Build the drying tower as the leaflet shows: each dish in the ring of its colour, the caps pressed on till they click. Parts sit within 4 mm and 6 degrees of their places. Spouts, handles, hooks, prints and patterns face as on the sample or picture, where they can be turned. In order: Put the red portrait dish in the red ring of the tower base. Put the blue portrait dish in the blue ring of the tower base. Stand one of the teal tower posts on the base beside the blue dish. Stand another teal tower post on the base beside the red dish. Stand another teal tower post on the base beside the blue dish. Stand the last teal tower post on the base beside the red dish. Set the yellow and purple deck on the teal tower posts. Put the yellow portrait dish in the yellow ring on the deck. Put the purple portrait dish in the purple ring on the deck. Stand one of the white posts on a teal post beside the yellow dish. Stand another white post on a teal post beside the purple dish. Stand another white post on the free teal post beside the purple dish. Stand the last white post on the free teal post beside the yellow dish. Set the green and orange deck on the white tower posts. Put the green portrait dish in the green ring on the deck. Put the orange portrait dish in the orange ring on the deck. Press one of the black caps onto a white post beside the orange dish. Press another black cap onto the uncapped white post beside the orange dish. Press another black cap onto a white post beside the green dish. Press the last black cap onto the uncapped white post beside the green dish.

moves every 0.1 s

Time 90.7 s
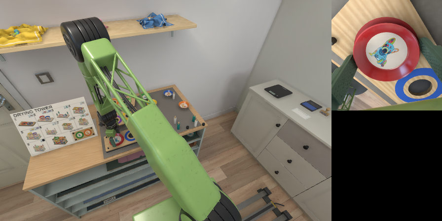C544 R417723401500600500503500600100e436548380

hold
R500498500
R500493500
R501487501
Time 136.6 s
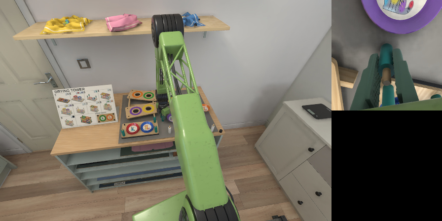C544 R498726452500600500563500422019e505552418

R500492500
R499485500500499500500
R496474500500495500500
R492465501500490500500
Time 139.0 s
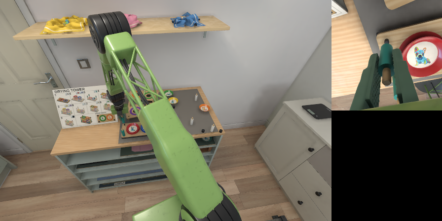C544 R424712435500600500599500515019e453546393

R500506501
R500512501
R500515500
R500514500
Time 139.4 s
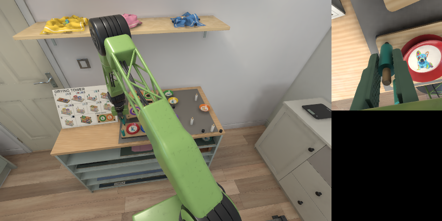C544 R424716436500600500599500515019e453549394

R500512500
R500511500
R500511500
R500512500
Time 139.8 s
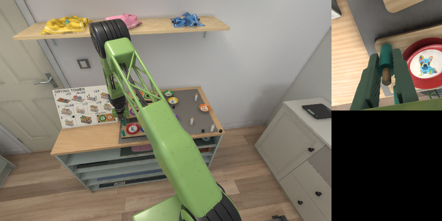C544 R424720436500600500599500515019e451553396

R500510500
hold
hold
R500505500
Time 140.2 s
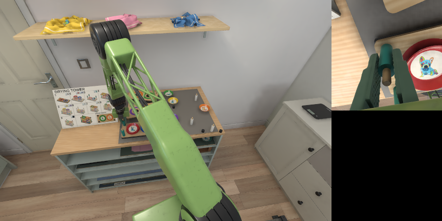C544 R424721436500600500599500515019e451553396

R500502500500500500513
R500501500
hold
hold
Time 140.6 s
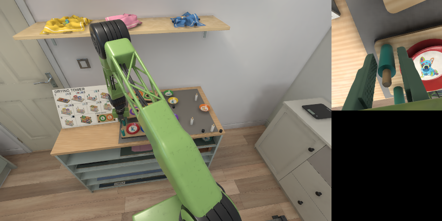C544 R424721436500600500599500515032e451553396

R500498500
R500493500
R500486500
R500473500
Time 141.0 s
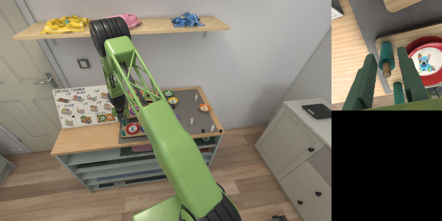C544 R424717436500600500599500515032e452550395

R501464501
R505465505500499500500
R510473513500498500540
R519485525500498500540
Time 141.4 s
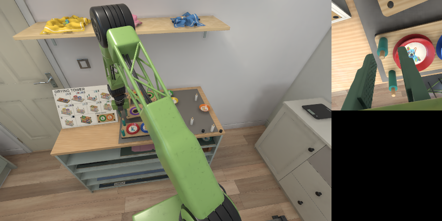C544 R427704439500600501599500517033e458540391

R528494535500497500540
R532503541500496500533
R533508542500496500500
R532511542500496500500
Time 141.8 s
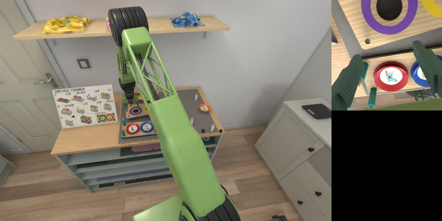C544 R442704458500600500597500523077e469543400

R532515541500496500500
R528519537500497500500
R524520530500498500500
R515518519501498500500
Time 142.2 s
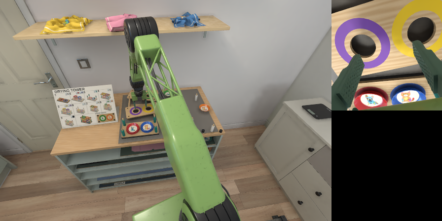C544 R453713473499600499596501527077e478554411

R507515508
R502507503
hold
R500500500
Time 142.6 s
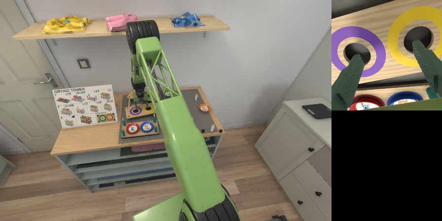C544 R454716474499600500596500528077e479557413

hold
R500501500
R500505500
R500511500
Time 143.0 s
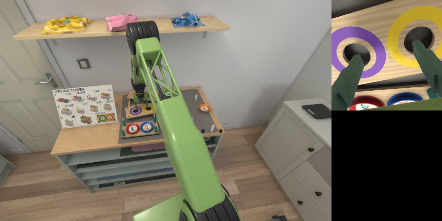C544 R454717474500600500596500528077e479558414

R500517500
R500519500
R500517500
R500512500
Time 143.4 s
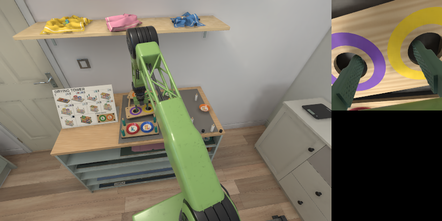C544 R454725474500600500596500528077e478563416

R500506500
hold
hold
R500500500500500500474
hold
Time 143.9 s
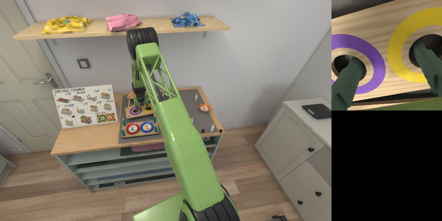C544 R454726474500600500596500528076e478565417

hold
hold
hold
hold
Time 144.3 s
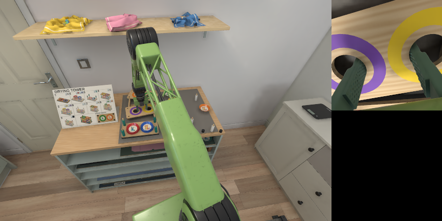C544 R454726474500600500596500528062e478565417

R500499500
R500498500
R500495500
R500490500
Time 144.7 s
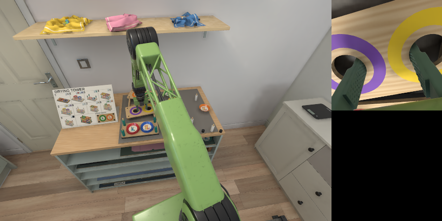C544 R454725474500600500596500528062e478564416

R500486499500496500500
R500484499500490500500
R500485499500486499500
R500486498500484499500
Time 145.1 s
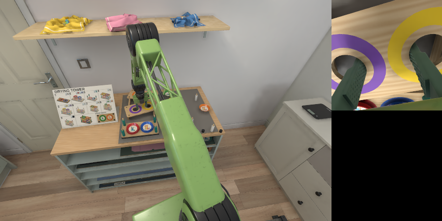C544 R454719474500600500593500537062e478559414

R500487497500483500500
R500488496500482500500
R500489496499482500500
R500488495499482500500
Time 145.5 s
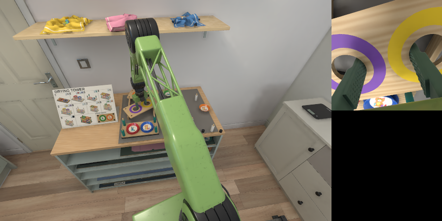C544 R454713472500600500577500564062e479554412

R500488494500482500500
R500489493500482500500
R500491493500482500500
R500492492500482500500
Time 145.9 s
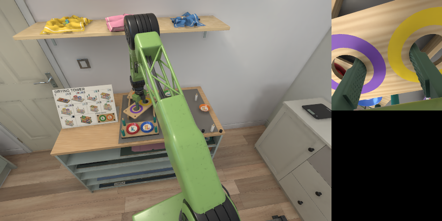C544 R454709469500600500556500583062e479550409

R500491490500482500500
R500492490500482500500
R500493490500482500500
R500494489500482500500
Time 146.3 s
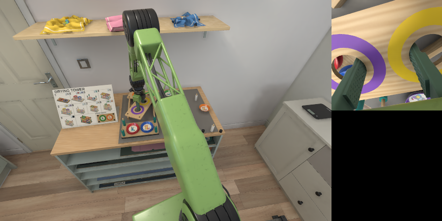C544 R455706465500600500530500595062e479545406

R500494489500482500500
R500495489500482500500
R500496489499482500500
R500497488499482500500
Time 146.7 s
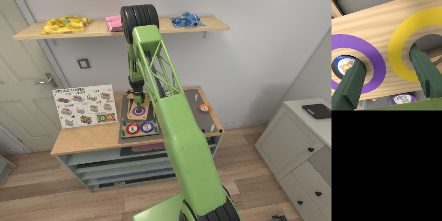C544 R454704460500600500506500600062e479542404

R501498488500482500500
R501497488500482500500
R500497488500483500500
R500499488500483500500
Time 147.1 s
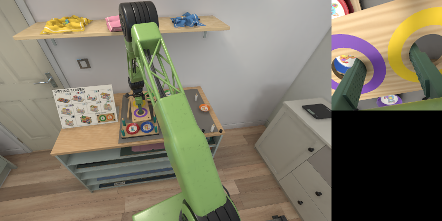C544 R455703454500600500474500597062e478539401

R500499488500482500500
R500499488500482500500
R500499488500482500500
R500499488500482500500
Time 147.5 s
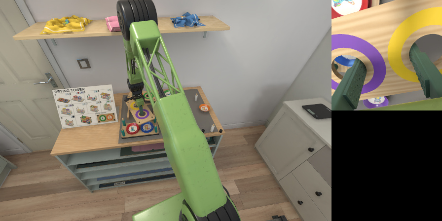C544 R455702450500600500451500587062e478537400

R500499488500482500500
R500499488500482500500
R500499487500482500500
R500499488500482500500
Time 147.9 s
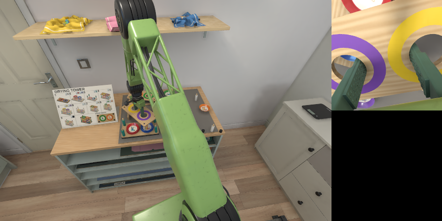C544 R455702443500600500426500567062e477535397

R501500488500482500500
R501501488500482500500
R500500488500482500500
R500500488500482500500
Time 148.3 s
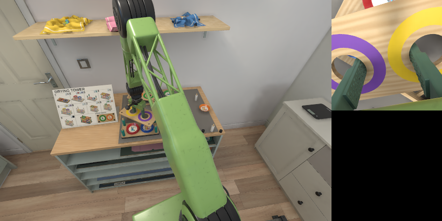C544 R455702438500600500410500544062e476534396

R500500488500482500500
R500500488499482499500
R500501488500482499500
R500502488500483500500
